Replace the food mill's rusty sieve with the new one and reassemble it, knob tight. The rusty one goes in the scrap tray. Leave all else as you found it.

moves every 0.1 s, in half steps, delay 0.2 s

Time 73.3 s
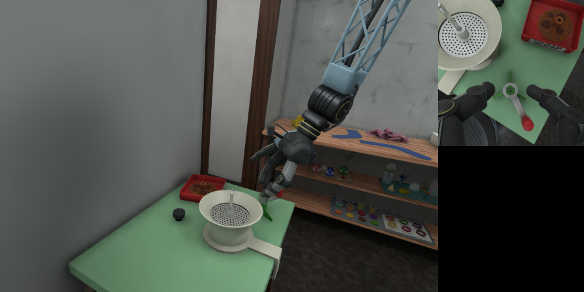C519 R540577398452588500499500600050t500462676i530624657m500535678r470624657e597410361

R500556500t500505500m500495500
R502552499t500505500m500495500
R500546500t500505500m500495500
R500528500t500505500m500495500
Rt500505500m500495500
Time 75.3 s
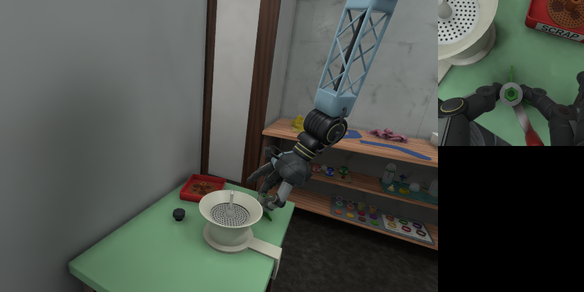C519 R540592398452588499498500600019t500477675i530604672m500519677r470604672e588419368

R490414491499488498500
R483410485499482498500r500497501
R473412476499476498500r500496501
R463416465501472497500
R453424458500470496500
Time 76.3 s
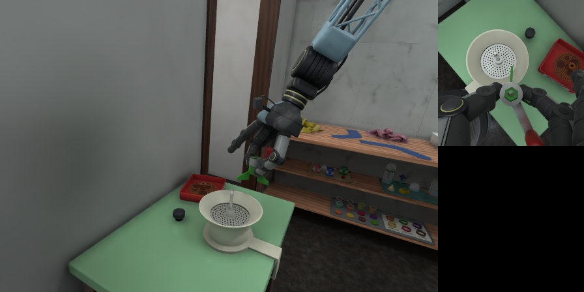C519 R524556383458589485464499593019t500477675i530599675m500519677r470594676e602402343

R456524459500490500500
R476532477
R492528490
R499516498
hold
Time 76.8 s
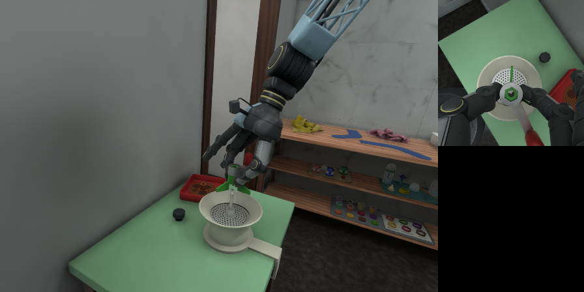C519 R512560372461590481455499589019t500477675i530599675m500519677r470594676e594405343

hold
hold
R501504502
R501508502
R501510502
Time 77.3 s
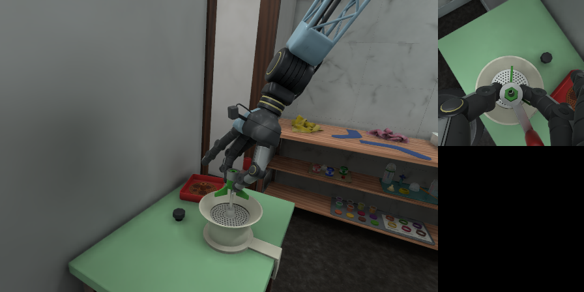C519 R512561372461590481455499589019t500477675i530599675m500519677r470594676e594406344

R500508500
R500510500
R500518500
R502530499
R502540499
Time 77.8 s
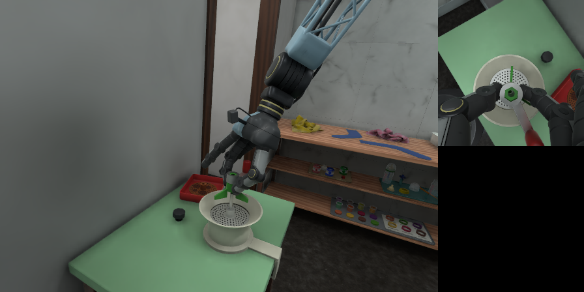C519 R512564372461590481455499589019t500477675i530599675m500519677r470594676e592407346

R500546500
R500546500
R500538500
R500528500
hold
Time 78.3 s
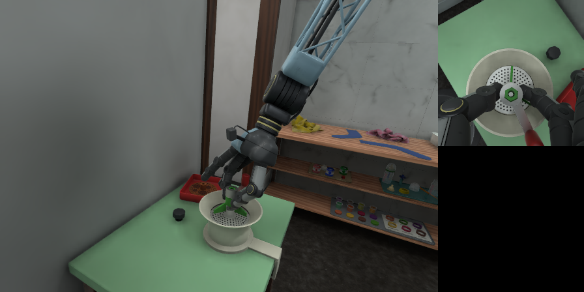C519 R512575372461590481455499589019t500477675i530599675m500519677r470594676e587412353

R500504500
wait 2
Rt500522491m500466484
Rt500508498m500488496
Rt500499500m500499500
Rm500501500
hold
Rt500500499
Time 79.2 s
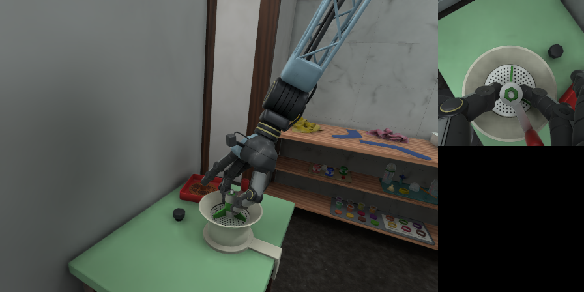C519 R512577372461590481455499589023t500475675i530599675m500521678r470594676e586413354

Rt500497500i500503498m500503500r500504498
Rt500492500i500510494m500508500r500512494
Rt500487501i500515491m500513500r500516491
Rt500491500i500516490m500509500r500520488
Rt500496500i500512491
Rr500509494
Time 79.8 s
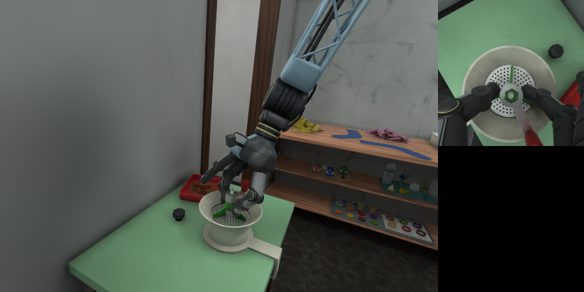C519 R512577372461590481455499589042t500466676i530612668m500531678r470607669e586413354

R500496500i500505496r500508494
R500480500i500505496
R500458500i500505496r500505496
R502438499i500505496
R498430501500498500500e531468449
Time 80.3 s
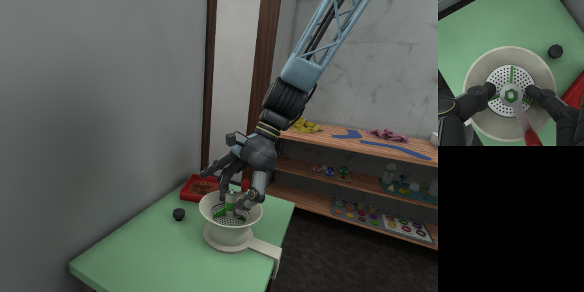C519 R512575372461590481455499589046t500464676i530621661m500533678r470623658e588411352

R487440505501492497500
R471456509502484495500i500502498
R457474517505466491500
R450484520506448489500
R449492523510438487500
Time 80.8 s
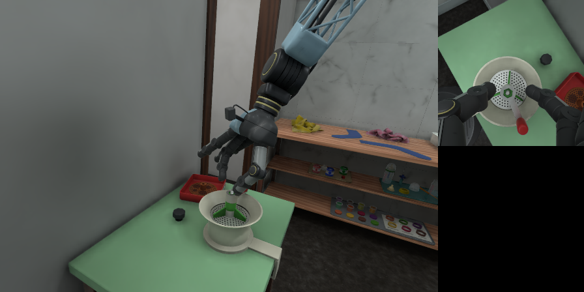C519 R509560373464591479448499586046t500464676i530623659m500533678r470625657e590407343

R452498519511434489500
R457500515513432490500
R458504514514430492500
R459506512517426493500
R459510512517424495500e452534493
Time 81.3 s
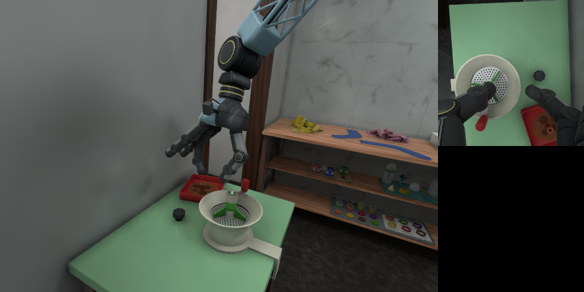C519 R497559378486596474410500545046t500464676i530623659m500533678r470625657e576417346

R459514512519424499500
R461520509520422501500
R463526510521420505500
R463534510520420507500
R461548511519424510500
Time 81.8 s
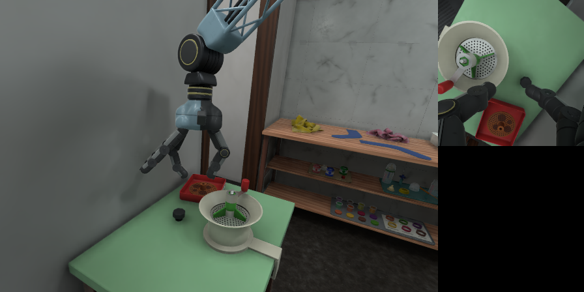C519 R488563381503599486402500478046t500464676i530623659m500533678r470625657e566424345

R462566513514432509500
R468584511509456507500
R476592510e454552514
R487580505501498502500
R494558502
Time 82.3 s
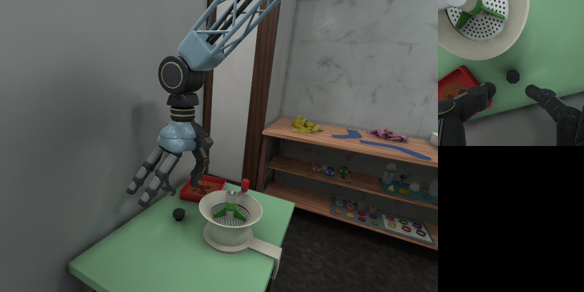C519 R479576384501600499427500432046t500464676i530623659m500533678r470625657e559431348

R500530500
hold
hold
hold
hold
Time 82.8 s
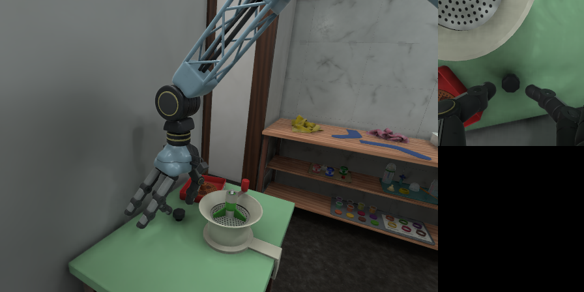C519 R477589384500600500428500431046t500464676i530623659m500533678r470625657e553439350

R502512499t500503500i500502498m500497500
R502526499t500504500m500495500
R502534499500502500500t500504500
R500530500t500504500m500495500
R500518500t500504500m500495500
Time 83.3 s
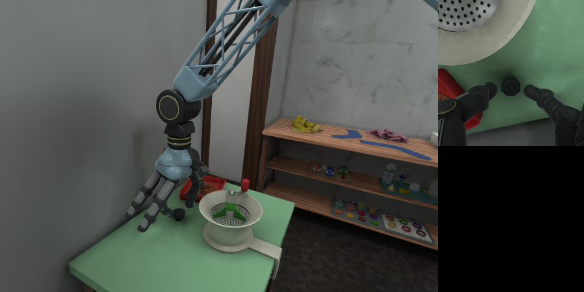C519 R477593384500600500427500431039t500467675i530622660m500529678r470625657e552441351

Rt500504500m500495500
Rt500504500m500495500
Rt500504500m500495500
Rt500504499i500502498m500492497r500499501
Rt500516494i500499501m500475489r500496504
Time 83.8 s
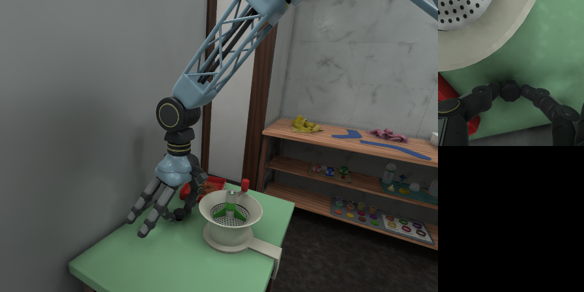C519 R477596384500600500427500432030t500471676i530622660m500524678r470625657e551442351

Rt500526489i500496503m500460479r500492506
Rt500529487i500493506m500458477r500492507
Rt500529487i500492506m500457477r500492506
Ri500492506r500492506
Ri500492505r500492506
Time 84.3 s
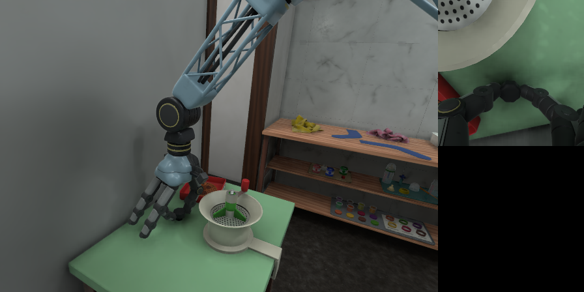C519 R477596384500600500427500432025t500474675i530615665m500522677r470617664e551442351

Ri500493504
Ri500494503
R500488500i500493504r500500499
R502470499500498500500i500493504r500499500
R507442497500492500500
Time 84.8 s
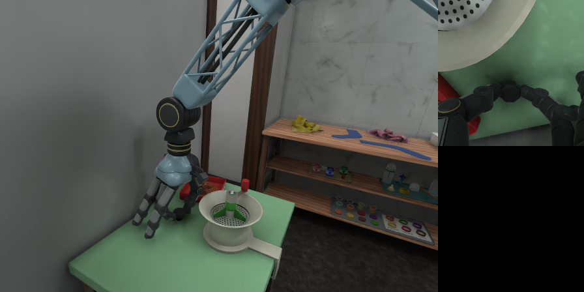C519 R477595384500600500427500432025t500474675i530604672m500522677r470608670e551442351

R521418494500482500500i500496502r500494503
R536406488500470500500
R553406481500456500500r500493504e570426487
R564414477499446498500i500498500r500494503
R572422471499440498500
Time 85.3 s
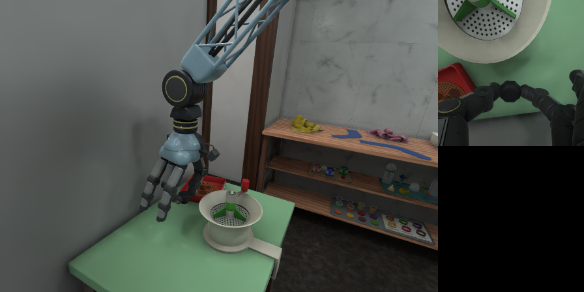C519 R484576382499600500442500418025t500474674i530598675m500522677r470601673e563428349

R583430469499442498500i500498501r500497501
R588438467499446498500r500497501
R586450468499458498500
R579466471499472498500
R558488479499484498500
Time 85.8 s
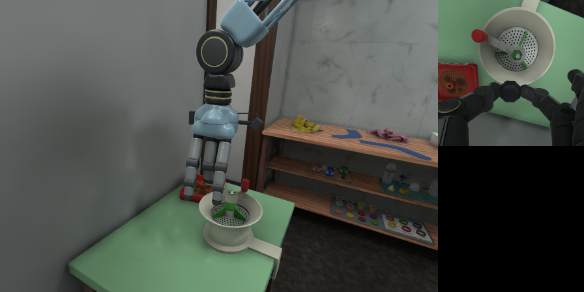C519 R504559374499600501485500401025t500474674i530595676m500522677r470595676e585411346

R533510487
R513518495
R504512499
hold
R500500500
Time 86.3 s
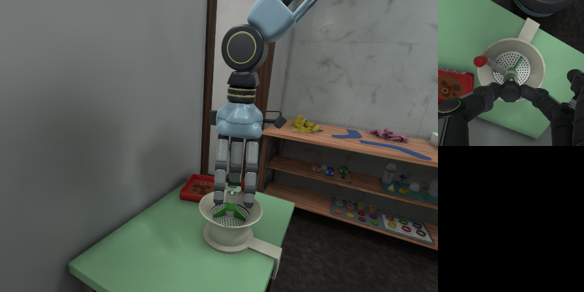C519 R512559371500600500493500400025t500474674i530595677m500522677r470595676e590408345

hold
hold
hold
R502506499
R501512497
R501512497
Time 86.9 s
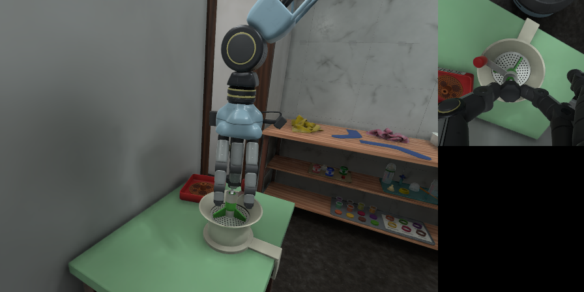C519 R512559371500600500492500400025t500474674i530595677m500522677r470595676e590408345

R499508498
R500506500
R500508500
R500512500
R500512500
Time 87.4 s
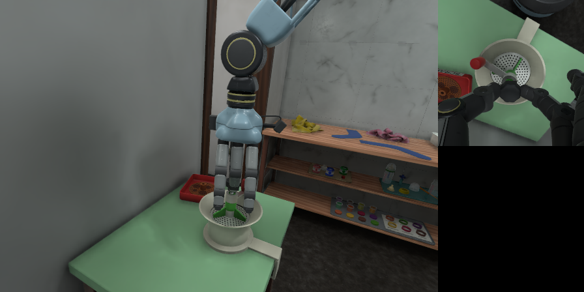C519 R512562371500600500492500400025t500474674i530595677m500522677r470595676e588409345

R501508502
R500502500
hold
hold
R500502500500530500500
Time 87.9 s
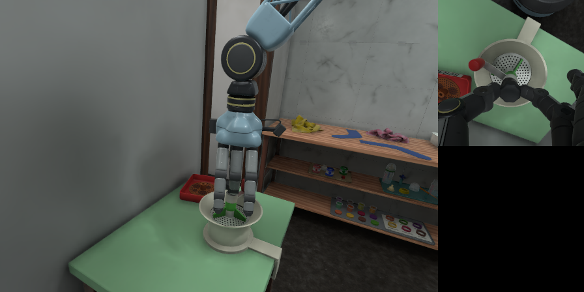C519 R512564371500600500492500400025t500474675i530595677m500522677r470595676e588410346

R500502500500562500500
R500502500500586500500e484500465
R500502500500596500500
R500502500502602499500
R500502500502604499500
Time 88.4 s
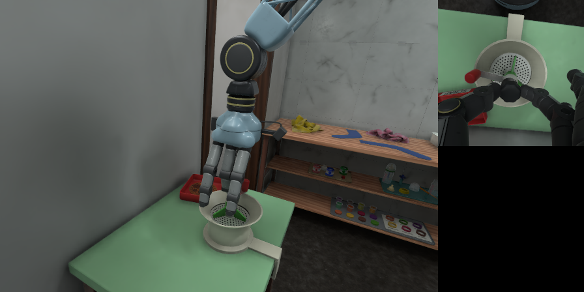C519 R512564371500600499444499417025t500474674i530595677m500522677r470595676e585409341

R503502501502606499500
R503502501500604500500
R503502501500604500500e479504459
R504502500502606499500
R504502500502608499500
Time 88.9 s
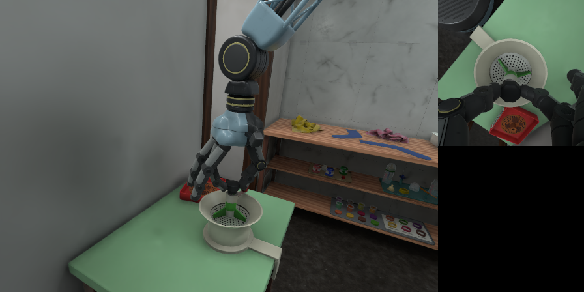C519 R512564371499600499400499493025t500474674i530595677m500522677r470595676e581410332

R504502500499610498500
R504502500499610498500
R506502498499608498500
R506502498502608499500
R506502498499608498500e476514451
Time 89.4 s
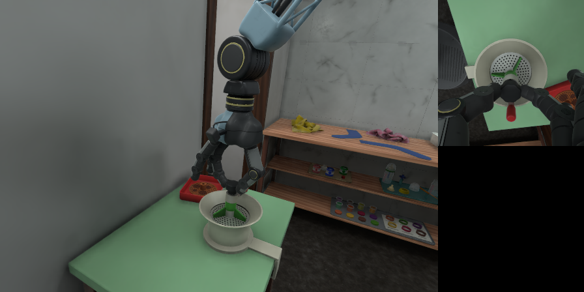C519 R511564371499600500435500576025t500474674i530595677m500523677r470595676e577411322

R506502498499610498500
R506502498499610498500
R507502495499608498500
R505502496499608498500
R505502496499608498500
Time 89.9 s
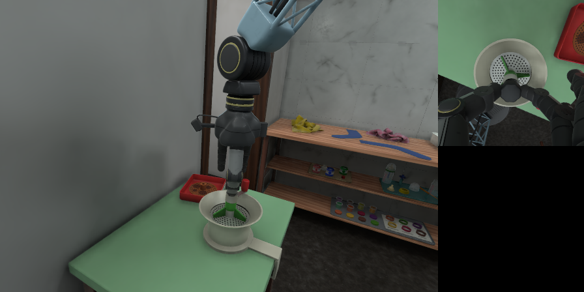C519 R511564372499600500524500597025t500474674i530595677m500523677r470595676e571415311

R504502494500608500500e473524448
R504502494500608500500
R504502494500606500500
R502502493498598501500
R502502493498586501500e479528457
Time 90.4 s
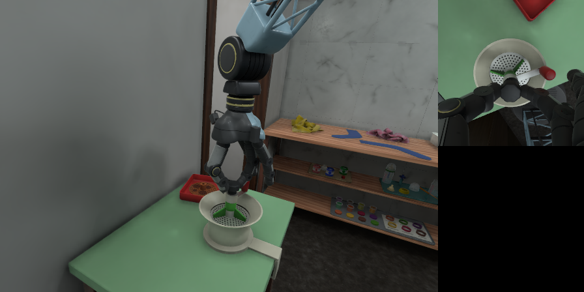C519 R512564372500600501592500539025t500474674i530595677m500522677r470595676e565421299

R502502493500562500500
R500502494500530500500
R500502494
hold
hold
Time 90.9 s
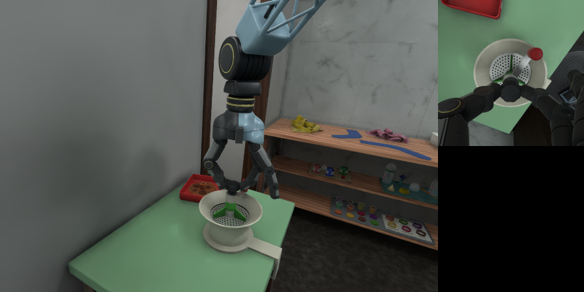C519 R512564372500600500600500495025t500474674i530595677m500522677r470595676e562425293

R500502494498502501500t500520493m500468486
R500502494498504501500t500506498m500490497
R500502494500504500500t500499500m500500501
Rm500501500
R500502494500502500500
Rt500499500
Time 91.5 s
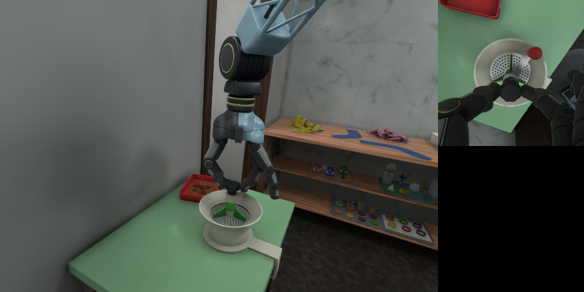C519 R512564372500600500600500493029t500472675i530595677m500524678r470595676e561425292

Rt500497500m500502500
R501502497500494500500t500493500i500511494m500507500r500511494
R499500498500472500500t500492501i500517491m500508500r500519489
R500500500500444500500t500495501i500517490m500505500r500520488
R501498502498418501500t500499501i500516489r500517488
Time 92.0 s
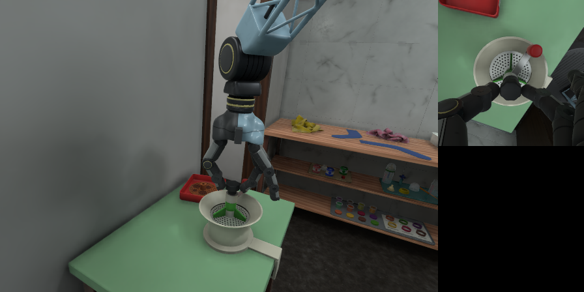C519 R512564371500600500600500495038t500468675i530600674m500529678r470601673e562425293

R501498502498404501500i500512491r500511492
R501498502500398500500i500510492r500508494
R500498500500396500500i500506495e521476543
R501498497500396500500
R500500500498396501500
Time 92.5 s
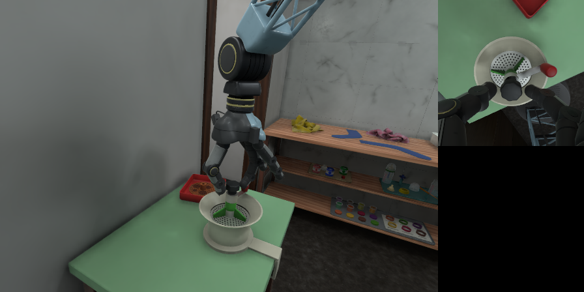C519 R512564371500600500576500566044t500465676i530623659m500532678r470624658e568418304

R501500502498396501500i500501499
R501498502500396500500
R500498500500396500500r500500499e521486537
R501498497500396500500
R501500502498398501500i500502498r500502498
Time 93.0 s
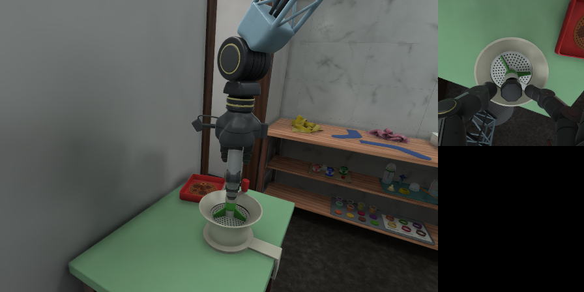C519 R512564371500600500494500600044t500466676i530623658m500532678r470624657e574413316

R501498502498398501500r500503497
R503500501500396500500r500503497
R500498500500396500500r500505496
R500498500500396500500r500503497e515494533
R501498502499396498500r500505496
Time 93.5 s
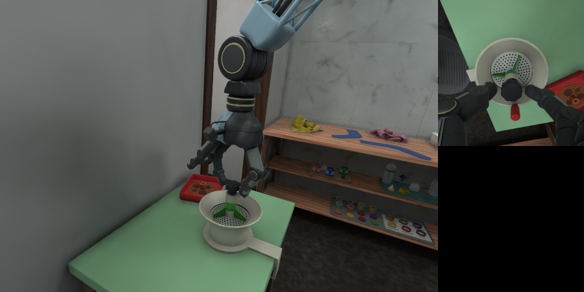C519 R512564371500600500417500556044t500466676i530623659m500532678r470620661e579410326

R502500499499396498500r500504496
R500500500498398501500
R501500502498398501500
R500498500500396500500r500504496
R500498500500396500500
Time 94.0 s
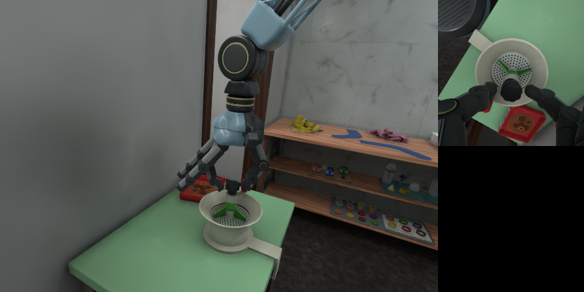C519 R512564371500600500405500469044t500466676i530623659m500532678r470622659e583409335

R500500500500396500500e513500532
R501500502499398498500
R500500500499408498500
R500500500498424501500
R503500501498454501500
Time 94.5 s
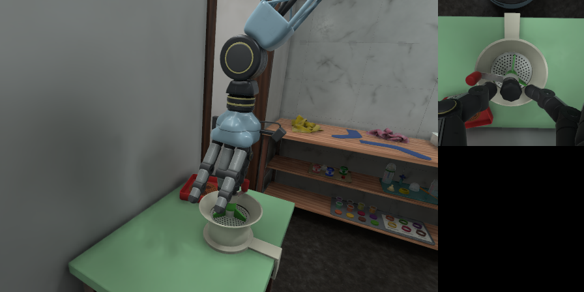C519 R512563371500600500466500406044t500466676i530623659m500532678r470622660e586409344

R500500500500480500500
hold
R500500500
hold
hold
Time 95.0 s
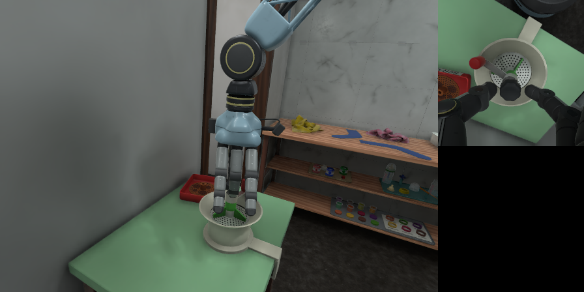C519 R512564371500600500495500400044t500466676i530623659m500532678r470622660e587410346

Rt500501500i500502498m500499500r500503497
Rt500505500m500496500
Rm500495500
Rt500505500
Rt500505500m500496500
Rt500505500m500496500
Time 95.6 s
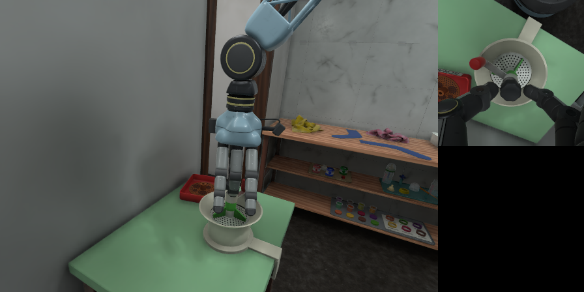C519 R512563371500600500494500400036t500469676i530622659m500529678r470621660e587409346

Rt500505500m500496500
Rt500499500m500495500
Rt500510497i500501499m500485495r500502498
Rt500521491i500498502m500469486r500499501
R500500500500504500500t500532485i500494505m500457476r500495504
R500498500500528500500t500531486i500492506r500493505
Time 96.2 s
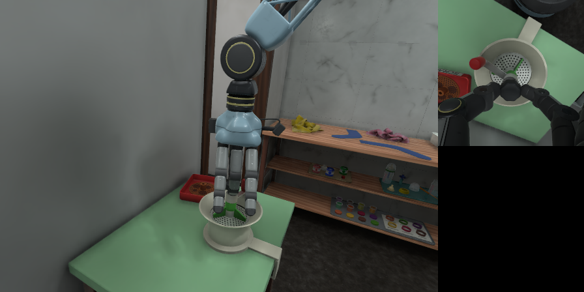C519 R512564371500600500494500400027t500474676i530621660m500523678r470620661e587409346

R500498500500556500500i500492506m500457477r500492506
R500498500500582500500i500494504r500492505
R500498500500596500500i500498501r500492505e486498460
R500498500502602499500r500493504
R500498500502602499500i500503498r500492504
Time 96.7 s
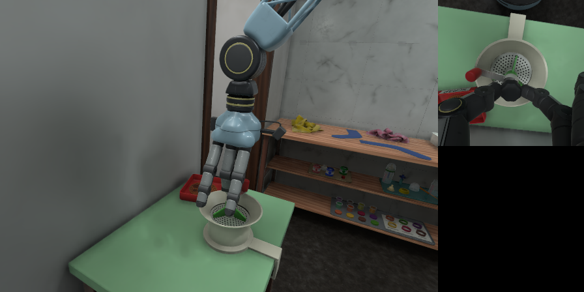C519 R512564371500600499445499416025t500475675i530605672m500523677r470608670e585409341

R500498500503602501500r500493504
R500498500501604502500i500504497r500493503
R500498500500604500500r500494503
R501498502500602500500
R501498502502602499500e480506456
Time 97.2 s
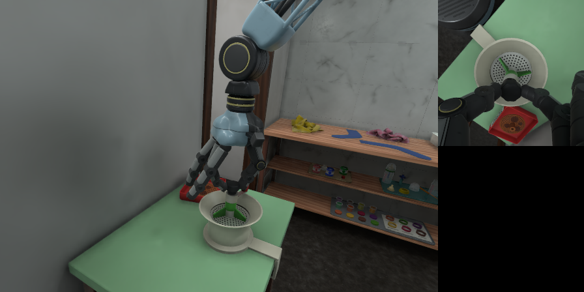C519 R512564371499600499400499491025t500475675i530603673m500523677r470597675e581410333

R501498502502602499500
R501498502500602500500
R501498502500604500500
R501498502500606500500
R501498502501606497500e477512453
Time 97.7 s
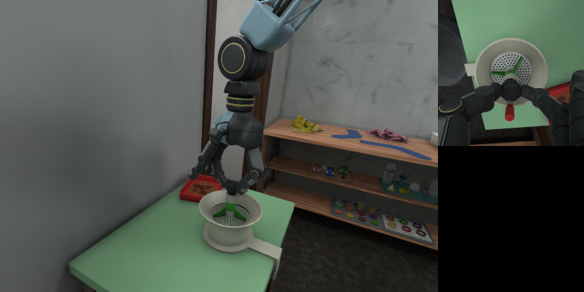C519 R512564371499600500431500573025t500475675i530602674m500523677r470595676e577411323

R503498501500606500500
R503498501500608500500
R503498501500608500500
R501498502501608497500e473520448
R502498499501608497500
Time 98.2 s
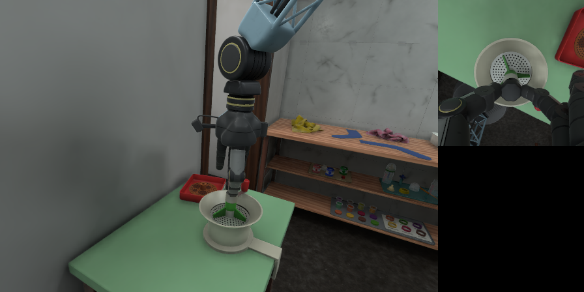C519 R512564372499600500519500598025t500475675i530602674m500523677r470595676e572414313

R502498499500608500500
R502500499500606500500e474524452
R500500500500604500500
R500498500502598499500
R500498500500588500500
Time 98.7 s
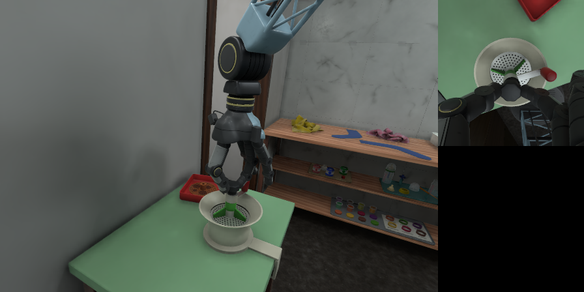C519 R512564372500600500590500543025t500475675i530602674m500523677r470595676e565420300

R500498500500570500500e482526464
R500498500500538500500
hold
R500498500500500500500
hold
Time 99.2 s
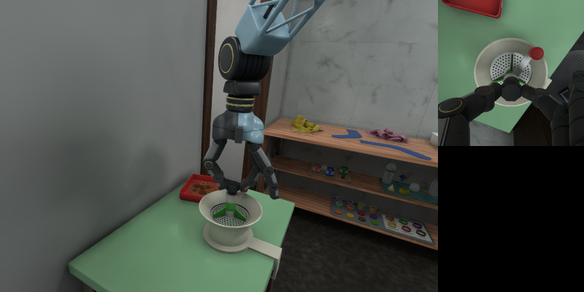C519 R512564372500600500600500495025t500475675i530602674m500523677r470595676e562425293

Rt500525489i500506497m500462481r500499500
R500498500500502500500t500511496i500502499m500483494
R500498500500504500500t500499500i500499500m500499500r500501500
R500498500500504500500m500501500r500501500
Rt500499500i500498501
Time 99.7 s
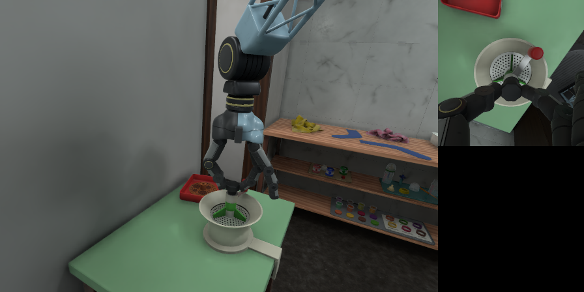C519 R512564372500600500600500494028t500474675i530604673m500525678r470595676e561425293

Ri500497502
Rt500498500i500501500m500501500r500505497
Rt500493500i500508495m500505500r500511494
Rt500493500i500516489m500507500r500517490
R500500500500478500500i500511492m500505500r500518488
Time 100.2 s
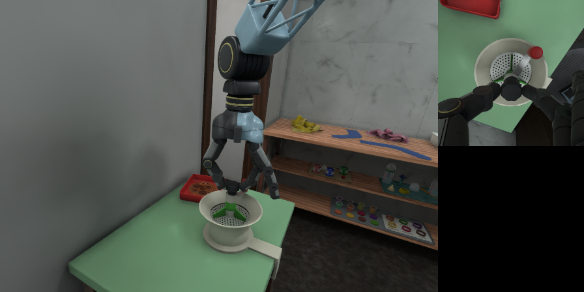C519 R512564372500600500600500493034t500471675i530604673m500528678r470600674e561425293

R500500500500450500500t500498500i500515488m500502500r500515489
R501500502500424500500i500511491r500511491
R503500501498406501500i500510491r500507495
R502500499498398501500i500508493r500504497
R502498499498396501500i500507494r500502498e524474544
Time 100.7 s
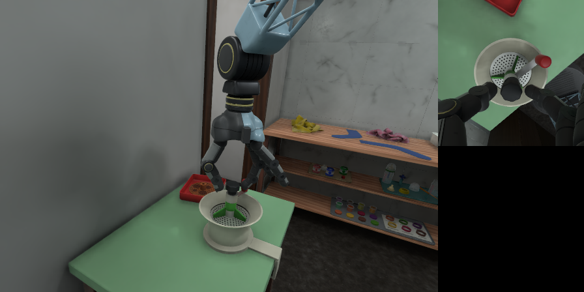C519 R512564372500600500592500539043t500466676i530618663m500532678r470622659e565421300

R500498500500396500500
R499500498500396500500r500504496
R500500500500396500500r500505496
R503498501498396501500
R502498499498396501500i500501499
